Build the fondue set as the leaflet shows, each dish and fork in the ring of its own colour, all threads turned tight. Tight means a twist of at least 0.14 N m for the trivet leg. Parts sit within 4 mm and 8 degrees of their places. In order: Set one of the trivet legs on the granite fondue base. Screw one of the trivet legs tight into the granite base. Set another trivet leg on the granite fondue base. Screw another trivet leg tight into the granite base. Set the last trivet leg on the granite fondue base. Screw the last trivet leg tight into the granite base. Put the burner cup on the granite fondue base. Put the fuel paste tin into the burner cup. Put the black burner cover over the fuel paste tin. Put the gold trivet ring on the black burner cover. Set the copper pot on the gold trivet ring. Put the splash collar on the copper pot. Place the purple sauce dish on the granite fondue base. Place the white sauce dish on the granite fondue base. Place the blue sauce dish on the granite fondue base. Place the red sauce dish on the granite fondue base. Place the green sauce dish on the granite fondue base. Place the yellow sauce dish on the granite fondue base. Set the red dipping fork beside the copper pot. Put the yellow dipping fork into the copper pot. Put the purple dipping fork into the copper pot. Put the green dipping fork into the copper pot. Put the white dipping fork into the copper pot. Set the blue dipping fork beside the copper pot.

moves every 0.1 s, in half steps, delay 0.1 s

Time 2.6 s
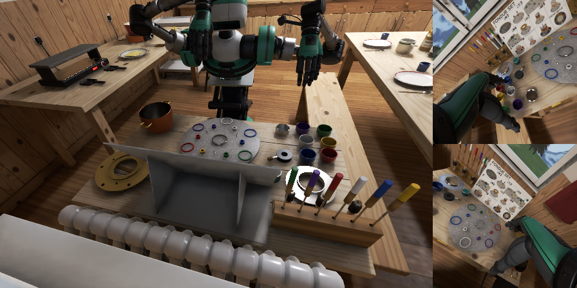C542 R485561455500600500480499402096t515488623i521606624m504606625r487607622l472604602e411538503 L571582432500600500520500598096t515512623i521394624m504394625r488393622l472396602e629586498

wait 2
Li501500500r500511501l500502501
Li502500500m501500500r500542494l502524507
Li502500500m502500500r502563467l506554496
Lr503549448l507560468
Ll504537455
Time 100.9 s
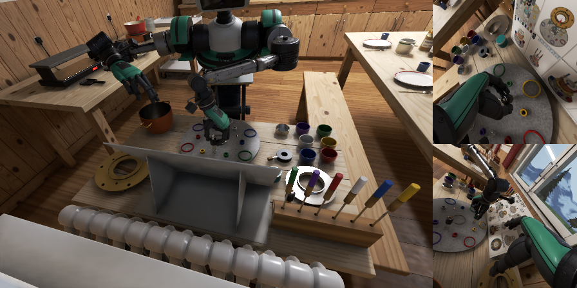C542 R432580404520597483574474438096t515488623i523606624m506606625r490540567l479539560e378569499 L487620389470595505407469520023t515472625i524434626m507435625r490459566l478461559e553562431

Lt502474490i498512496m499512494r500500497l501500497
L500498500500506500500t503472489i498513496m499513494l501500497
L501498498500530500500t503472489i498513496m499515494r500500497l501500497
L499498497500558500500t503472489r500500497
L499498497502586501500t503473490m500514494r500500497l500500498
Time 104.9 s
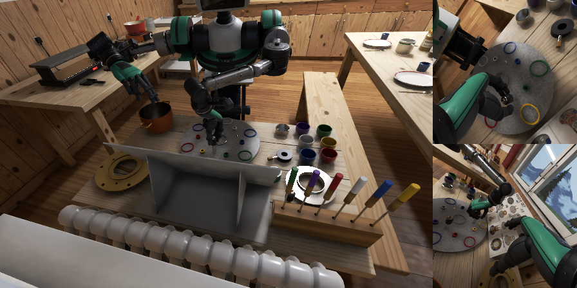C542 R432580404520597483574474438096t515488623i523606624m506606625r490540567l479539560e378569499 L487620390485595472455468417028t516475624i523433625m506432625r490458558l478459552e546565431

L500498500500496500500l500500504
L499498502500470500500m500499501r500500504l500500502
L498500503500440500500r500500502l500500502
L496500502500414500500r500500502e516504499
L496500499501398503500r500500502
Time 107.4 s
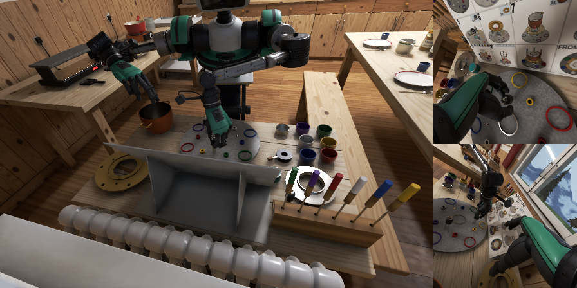C542 R432580404520597483574474438096t515488623i523606624m506606625r490540567l479539560e378569499 L487620389477595521433469568030t515476624i524431625m506430626r490460566l479461560e559560430

L501500506503402499500
L501500506502422501500t500497500i500501501m500503500e468506500
L501500503500454500500t500495500i500503501m500506500
Li500504500
Lt500496499m500502499
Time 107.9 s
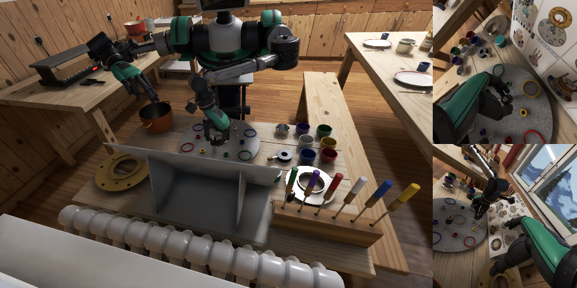C542 R432580404520597483574474438096t515488623i523606624m506606625r490540567l479539560e378569499 L487620389469595505407469521023t515472624i524434626m506434626r490460566l479461560e553561430

Lt501485496i499507498m500506497r500500498l500499498
Lt502476492i498511497m500511495r500500497l501500497
L502498501500504500500i498511496r500500497l501500497
L500498500500530500500t502481494i499509497r500500497l501499497
L499500497500562500500t502482495i499508498r500500497l501500498
L498500496500590500500t501483495i499507498m500510497r500500497l500500498
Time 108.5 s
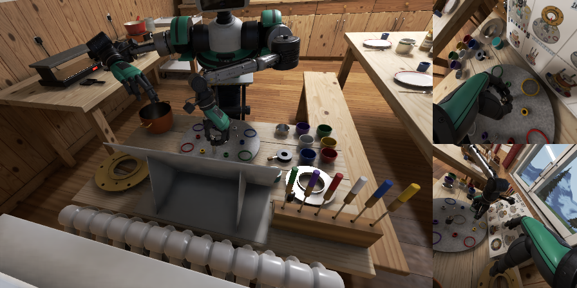C542 R432580404520597483574474438096t515488623i523606624m506606625r490540567l479539560e378569499 L487620389472595512414469540020t515471624i524436625m506435625r490460562l479460555e555560430

L496498495500608500500t501484495m500509497r500500497l500500498e539488500
L495500497500616500500t501485496i499506498m500508497l500500498
L495500497500618500500t501487496r500499497l500499498
L494500498499618502500l500499498e542500502
L493500500499618502500t501486496
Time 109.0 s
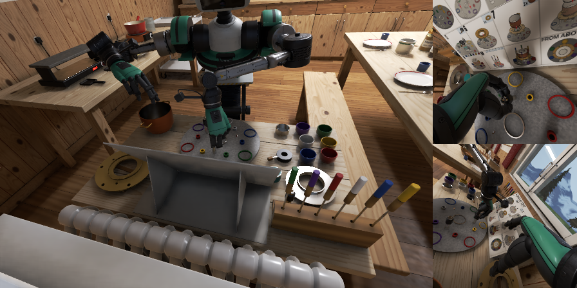C542 R432580404520597483574474438096t515488623i523606624m506606625r490540567l479539560e378569499 L487620389493595530478469593020t515471624i524436625m506435625r490459558l479460552e563559430

L493498503500618500500t501483495m500508497r499499499l500499499
L493498503500618500500t501480493i499508498m499510496
L493500503500618500500r500499499e513516502
L495498504499618502500t502476492i498510497m500512495r500498499
L497498505500618500500t504466485i497515495m500517492
